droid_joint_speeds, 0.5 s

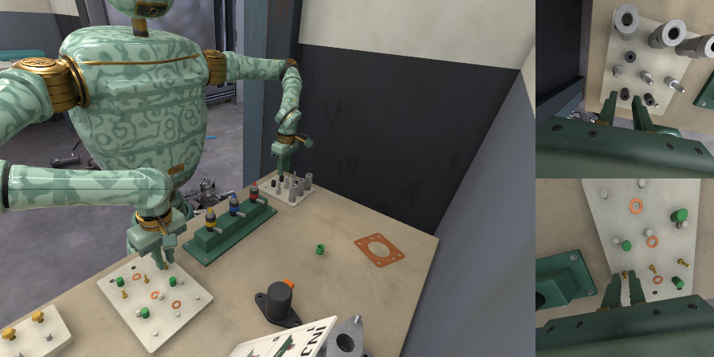R joints 89 50 -105 117 -132 87 -135, 408 -214 41, 0 0 -100, 0 -100 0, 15. L joints 94 71 -111 126 98 -84 83, 369 314 54, 1 1 -100, 1 -100 -1, 27. Torso joints 305. Base. Camera 843 -406 543, -52 68 -52, 77 63 6

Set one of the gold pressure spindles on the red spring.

[-0.01, 0.00, 0.00, -0.01, 0.00, -0.01, 0.00, 1.00, 0.00, 0.00, 0.00, 0.00, 0.00, 0.00, 0.00, 0.76, 0.000, 0.000, 0.000, 0.000]
